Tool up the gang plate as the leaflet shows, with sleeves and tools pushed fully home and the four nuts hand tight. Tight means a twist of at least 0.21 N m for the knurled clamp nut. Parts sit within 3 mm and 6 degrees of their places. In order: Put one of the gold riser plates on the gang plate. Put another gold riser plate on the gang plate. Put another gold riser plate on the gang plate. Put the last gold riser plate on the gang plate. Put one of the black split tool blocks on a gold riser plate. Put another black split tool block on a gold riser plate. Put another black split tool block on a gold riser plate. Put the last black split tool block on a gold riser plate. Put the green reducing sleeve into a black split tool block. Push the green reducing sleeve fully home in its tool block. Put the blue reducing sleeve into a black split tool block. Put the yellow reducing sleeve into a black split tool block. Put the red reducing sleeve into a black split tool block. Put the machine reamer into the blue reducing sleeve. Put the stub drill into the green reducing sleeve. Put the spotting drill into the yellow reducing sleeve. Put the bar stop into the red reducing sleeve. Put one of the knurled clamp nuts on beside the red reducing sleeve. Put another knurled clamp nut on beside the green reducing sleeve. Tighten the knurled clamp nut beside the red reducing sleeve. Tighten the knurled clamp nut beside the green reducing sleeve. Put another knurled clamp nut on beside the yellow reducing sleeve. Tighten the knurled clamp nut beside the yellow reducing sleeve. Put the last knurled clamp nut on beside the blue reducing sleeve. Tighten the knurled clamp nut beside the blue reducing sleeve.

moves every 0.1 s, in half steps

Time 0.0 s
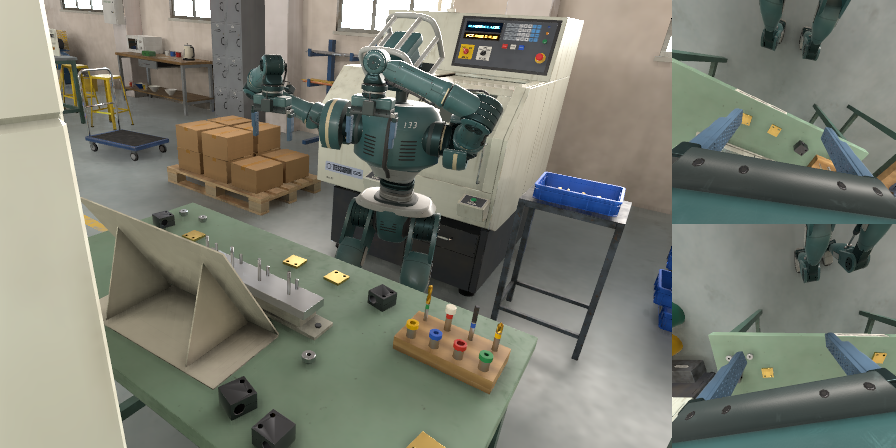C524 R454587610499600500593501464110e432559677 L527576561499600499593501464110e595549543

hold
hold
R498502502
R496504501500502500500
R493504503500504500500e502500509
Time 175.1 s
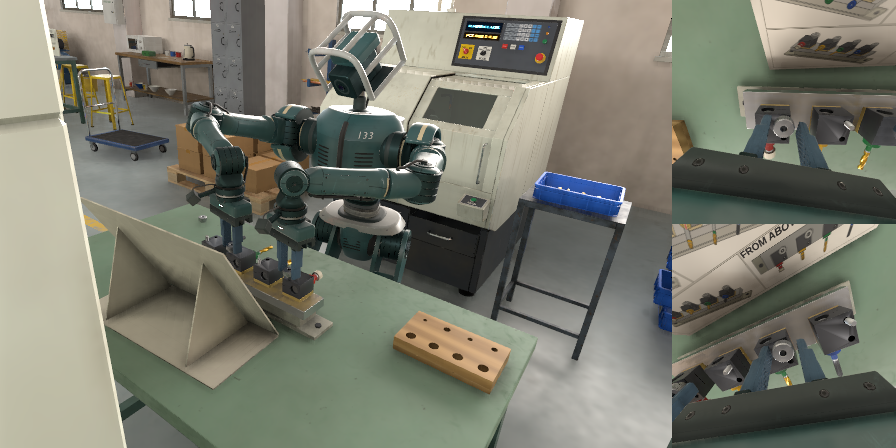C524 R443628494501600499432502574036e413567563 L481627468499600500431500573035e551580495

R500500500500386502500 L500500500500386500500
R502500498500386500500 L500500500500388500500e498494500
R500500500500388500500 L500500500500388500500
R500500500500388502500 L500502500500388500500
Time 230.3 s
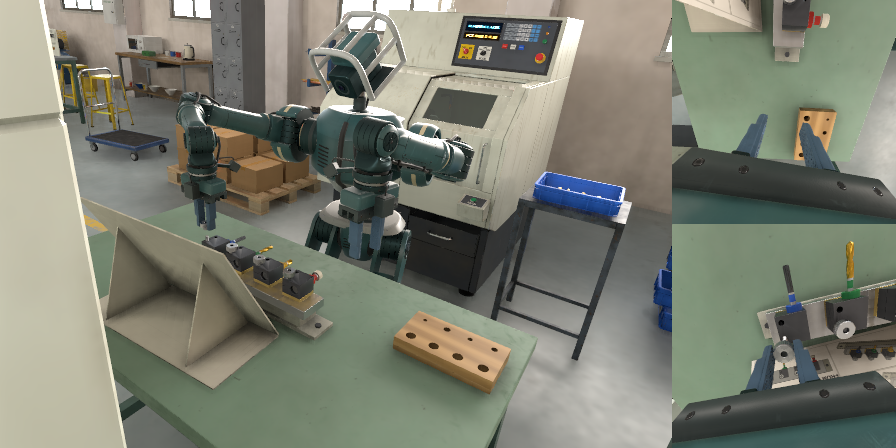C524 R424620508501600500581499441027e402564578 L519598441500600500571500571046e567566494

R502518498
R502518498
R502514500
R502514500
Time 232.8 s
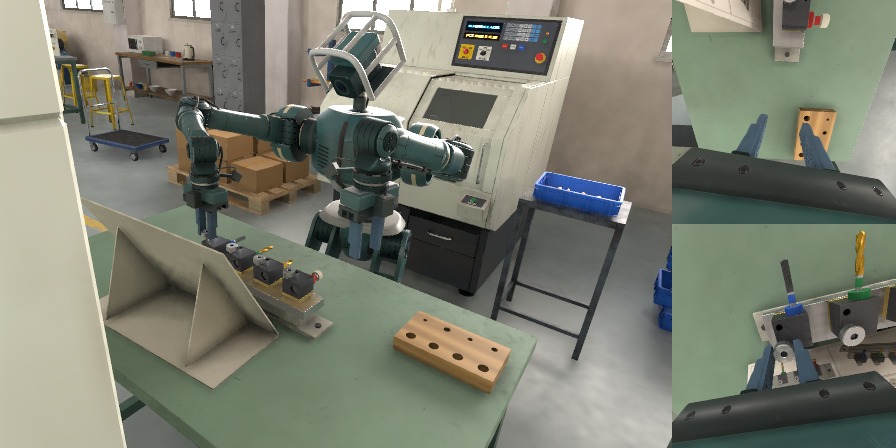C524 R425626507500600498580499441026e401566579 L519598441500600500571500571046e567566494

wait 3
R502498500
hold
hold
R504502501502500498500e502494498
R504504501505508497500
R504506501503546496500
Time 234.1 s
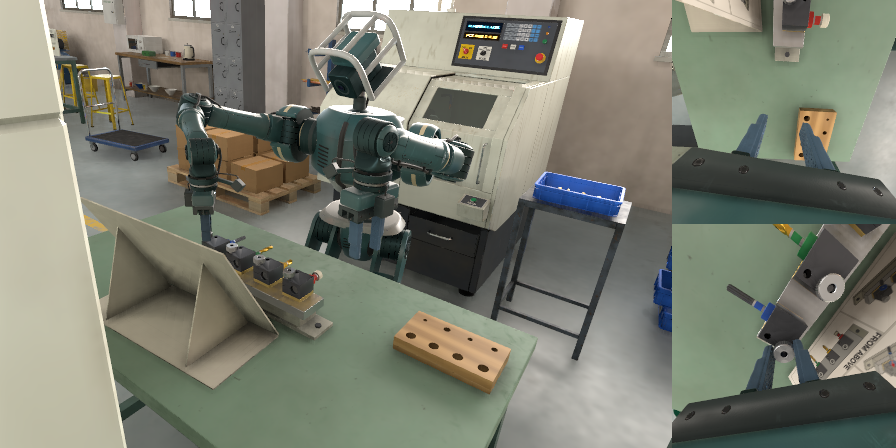C524 R425627507501600500507499400026e402564578 L519598441500600500571500571046e567566494

R504502501500612498500e507484497
R502502500500612498500
R502502500500610500500
R502502500500610500500
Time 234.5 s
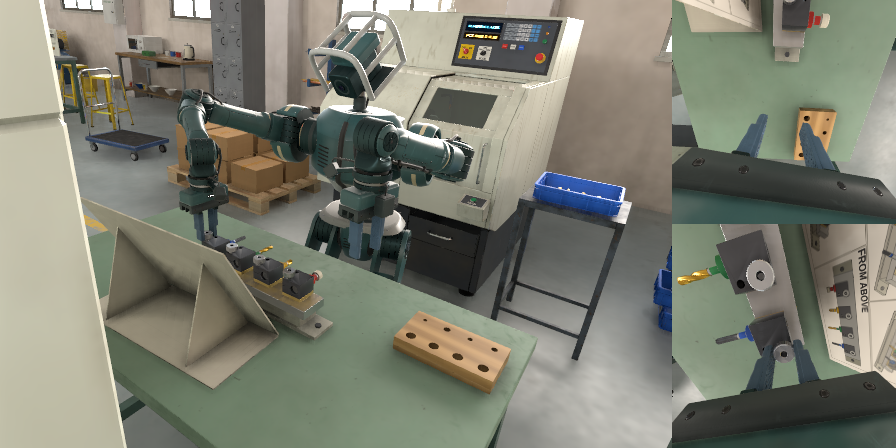C524 R425627507501600499430500428026e403561578 L519598441500600500571500571046e567566494

R502502500500612500500
R502502500500614500500e509482498
R500502500500612500500
R500502500500610500500
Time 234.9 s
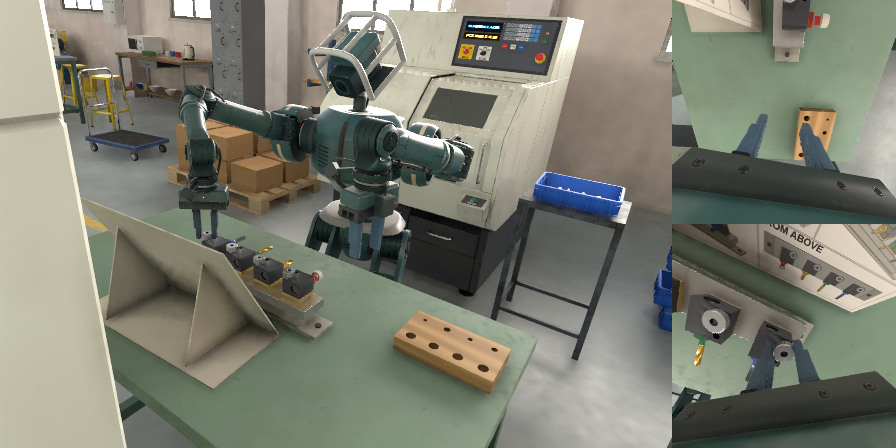C524 R425627507501600499400501505026e405558578 L519598441500600500571500571046e567566494

R500502502500612500500
R500502502502612500500e511480498
R500502502502610500500e506488499
R500502502500610500500
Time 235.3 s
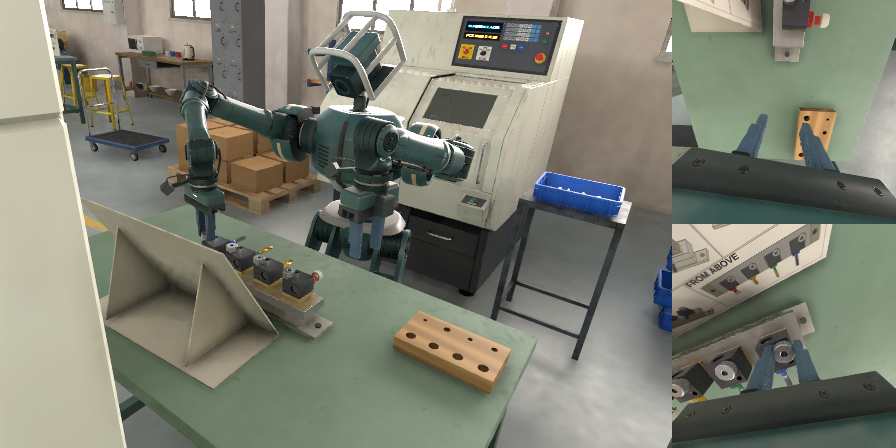C524 R425627507501600499437502578026e406555577 L519598441500600500571500571046e567566494

R500502502502612500500e502496500
R500502502502612500500e498506500
R500502502500610500500
R500502502502610500500e500502500
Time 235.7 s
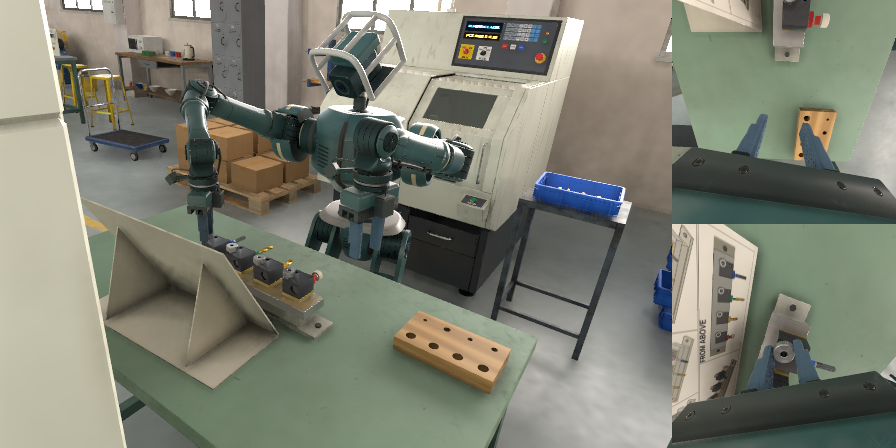C524 R425627507501600499517501599026e406555578 L519598441500600500571500571046e567566494

R500502502502610500500e498506500
R499502504500610500500
R499502504502604500500
R499502504502566500500
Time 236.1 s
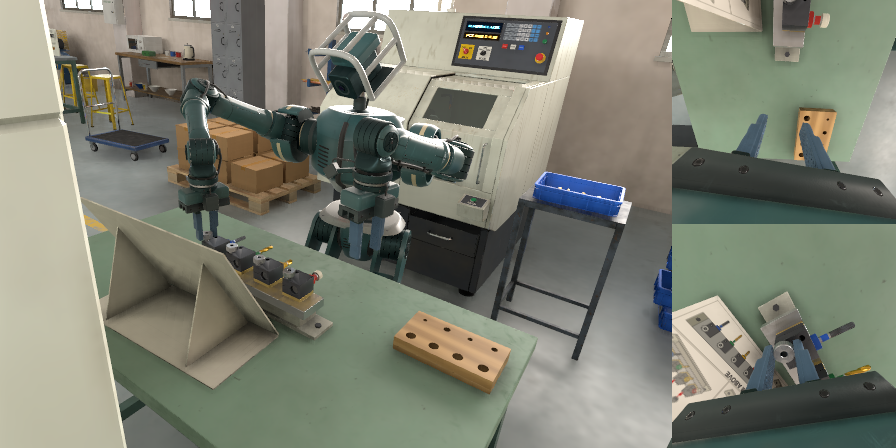C524 R425627507501600499581500559026e407554578 L519598441500600500571500571046e567566494

hold
hold
hold
R500500502502452500515
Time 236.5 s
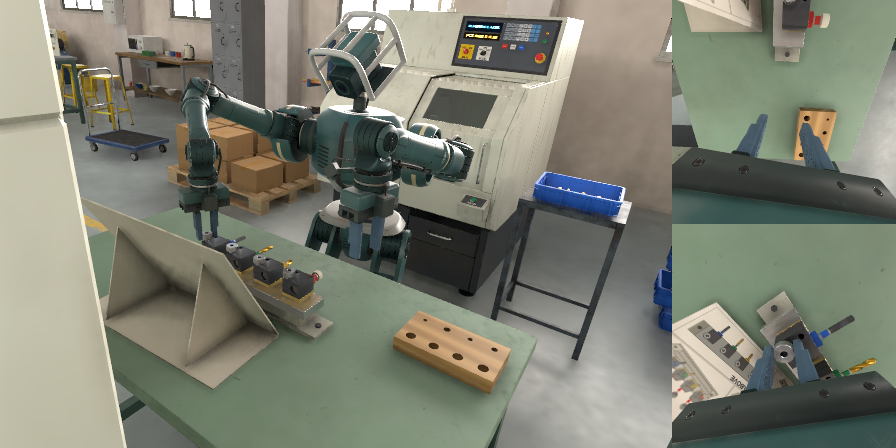C524 R425627507501600499580500559027e407554578 L519598441500600500571500571046e567566494

R502498502502402500509
R500498500500386498500
R500498498500384498500
R500500498498384500500e494512501
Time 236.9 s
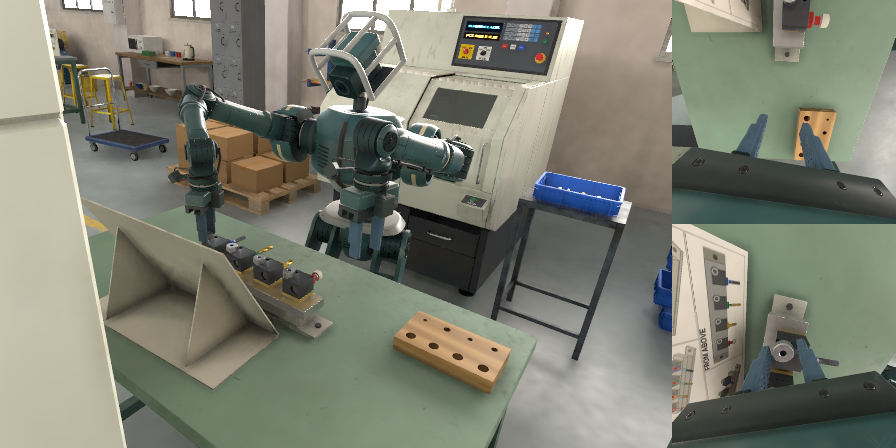C524 R425627507502600500518500598035e405558578 L519598441500600500571500571046e567566494

R500500500498386500500
R500500500500384500500
R500500500500384500500
R500500498500386500500
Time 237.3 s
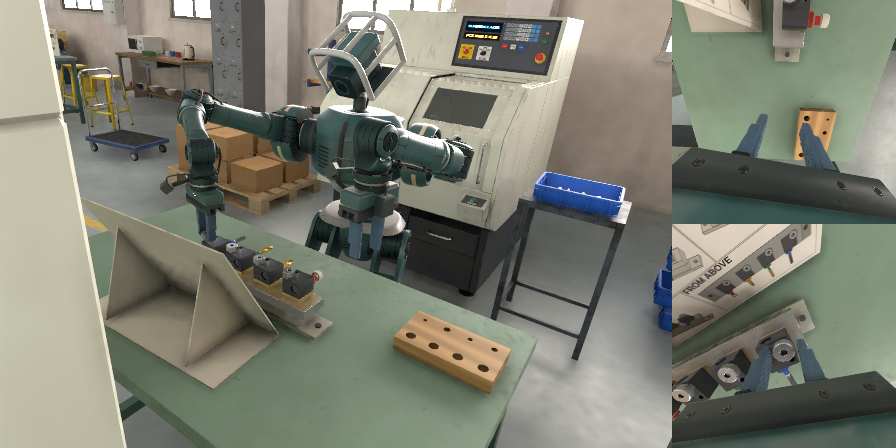C524 R425627507502600500428501569035e403561578 L519598441500600500571500571046e567566494

R500500500498386500500e496508501
R500500500498386500500
R500500500500386500500
R502500500500386500500
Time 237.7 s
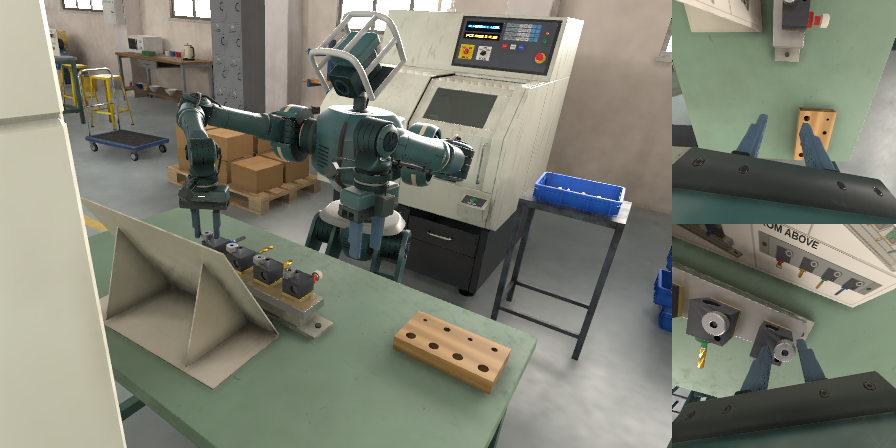C524 R425627507501600500401501489035e402564578 L519598441500600500571500571046e567566494

R500500498500384500500
R500500500500384500500
R500500500498386500500e498504502
R500500500500386500500
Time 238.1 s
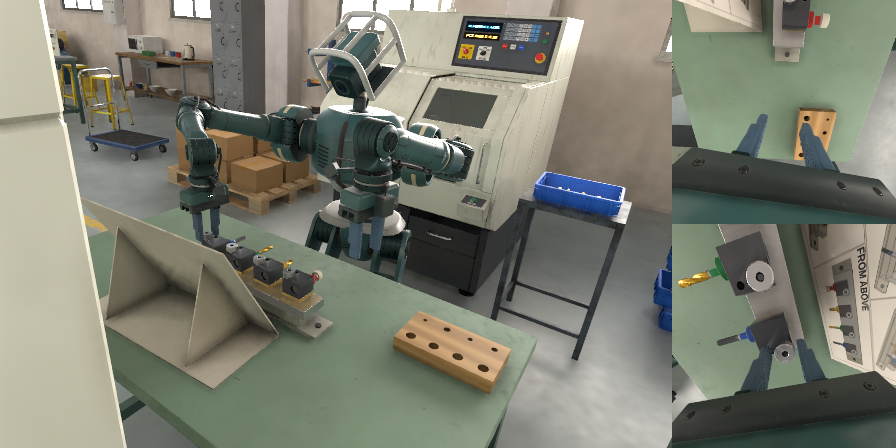C524 R425627507501600499445500416035e402566578 L519598441500600500571500571046e567566494

R500500500500386500500
R500500500500384498500
R500500500500384500500
R500500500500386500500
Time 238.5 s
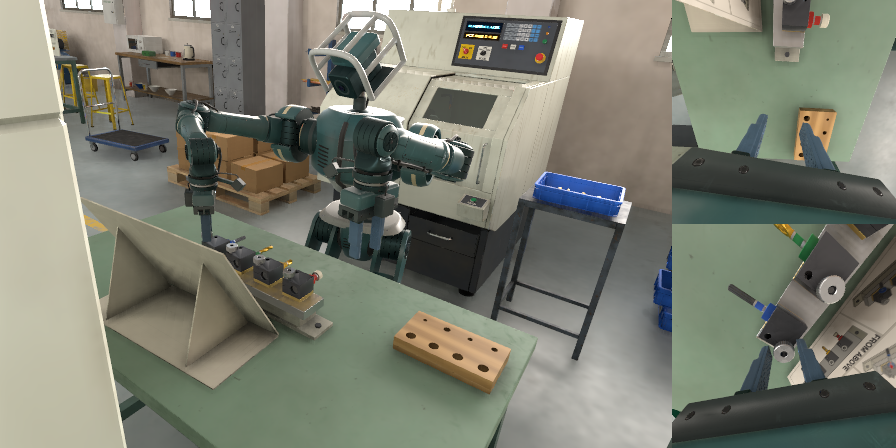C524 R425627508501600500529499404035e401569578 L519598441500600500571500571046e567566494

R502500500500384500500e498506502
R500500498498384500500
R500500500500386500500
R500500500500386500500
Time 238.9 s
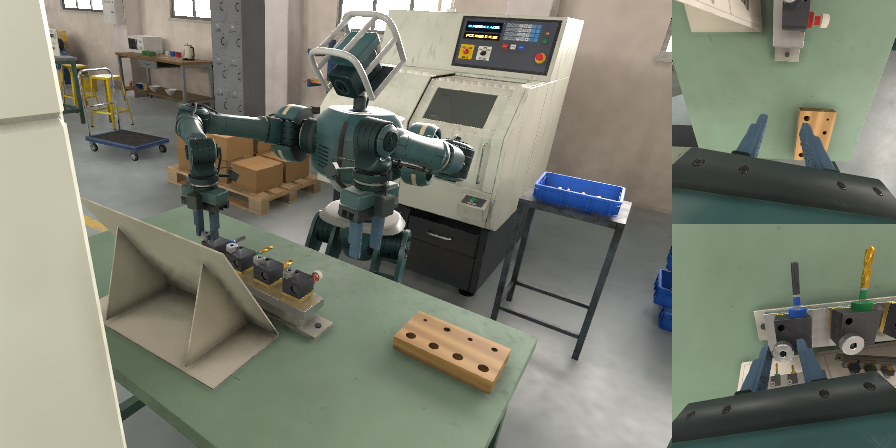C524 R425627507501600500592499462035e401571578 L519598441500600500571500571046e567566494

R502500500500392500464e500502500
R500500500500434500500
R500500498500486500500
R504500499500546500500
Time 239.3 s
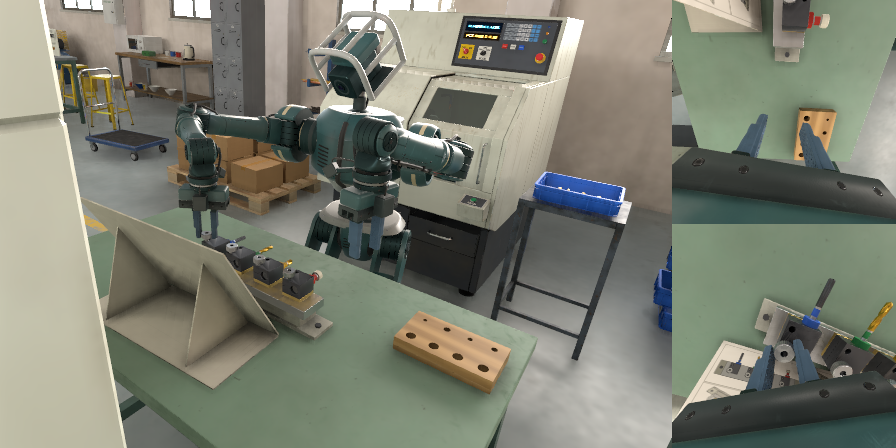C524 R424627508501600500600499494027e400571578 L519598441500600500571500571046e567566494

R504500499500592500500
R504500499500612500500
R504500499500616500500e502488502
R502500498500616500500
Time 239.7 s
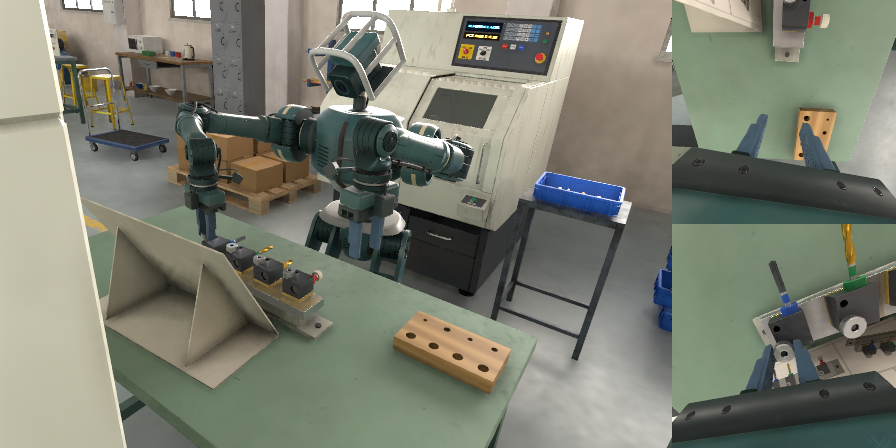C524 R425627508501600500563499422027e401570578 L519598441500600500571500571046e567566494

R502502498500616500500
R502500498500618500500e504488499
R502500500500618500500
R502500500500616500500
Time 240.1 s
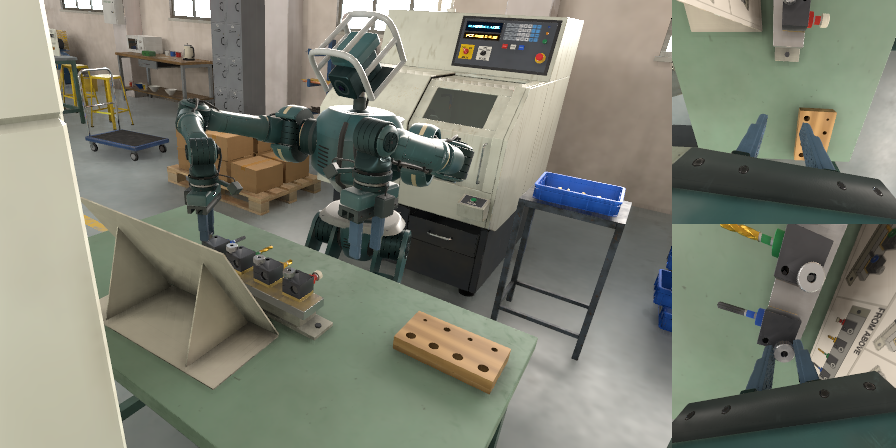C524 R425627507501600499479500402027e401568578 L519598441500600500571500571046e567566494

R502502500500614498500
R502502500500614498500e504486499
R502502500502616500500
R502502502502616500500
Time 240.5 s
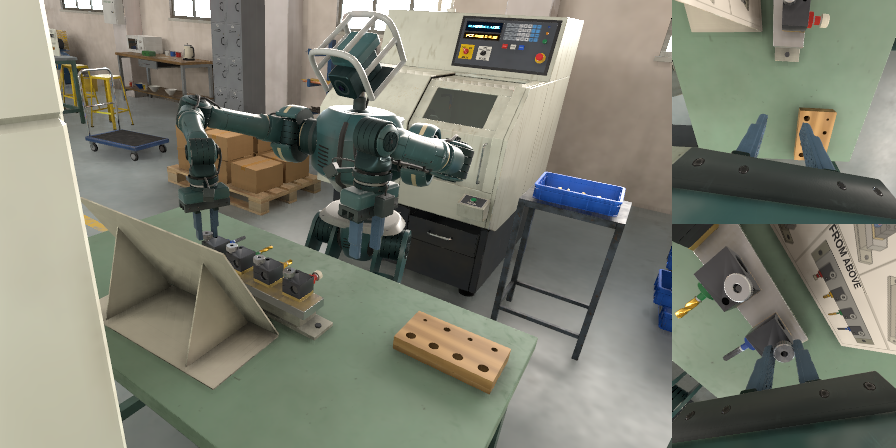C524 R425627507501600499412501453027e402565578 L519598441500600500571500571046e567566494

R502502502500616498500
R502502502500616498500
R502502502502616498500e506482499
R504502503502616498500
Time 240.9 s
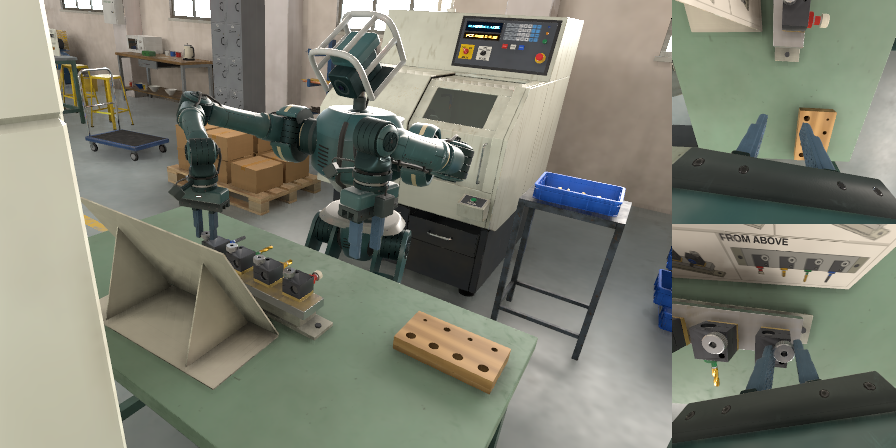C524 R425627507501600499408501538027e403563578 L519598441500600500571500571046e567566494

R504502503502614500500
R504502503502614498500
R504502503500616498500
R504502503500616500500
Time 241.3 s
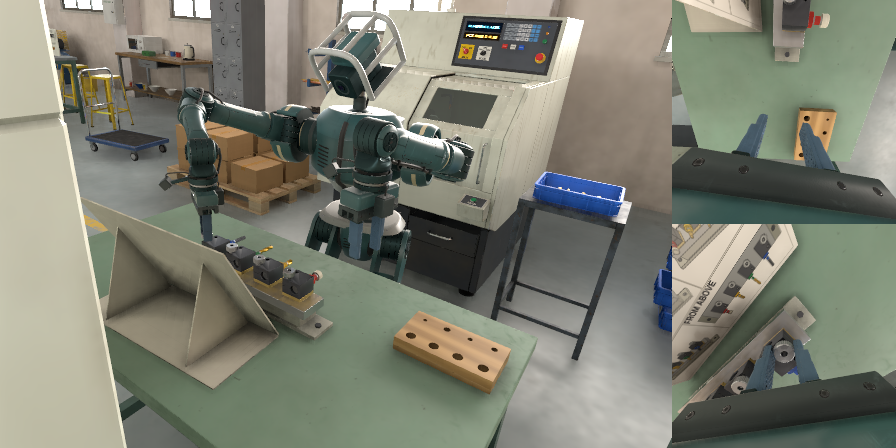C524 R424627507501600499471501596027e404560578 L519598441500600500571500571046e567566494

R504502503502616498500e509482498
R504502503500614498500
R502502502500614500500
R502502502502616500500
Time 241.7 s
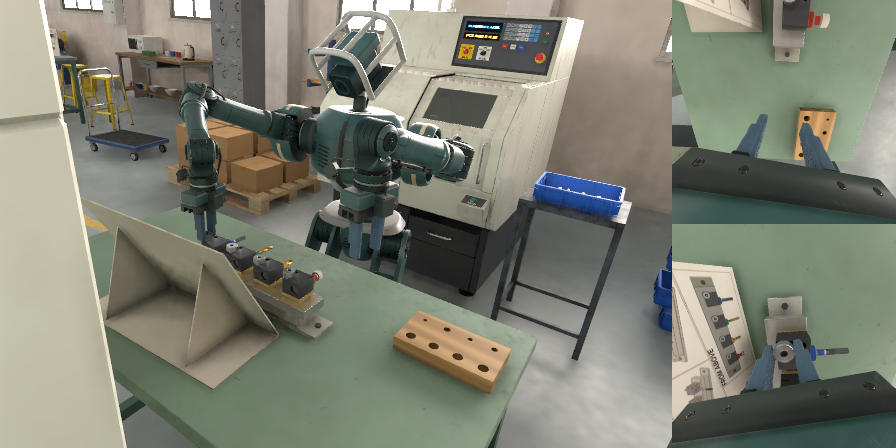C524 R425627507501600499555500584027e405556578 L519598441500600500571500571046e567566494

R502502502500608500500
R502502502500566500500
hold
hold
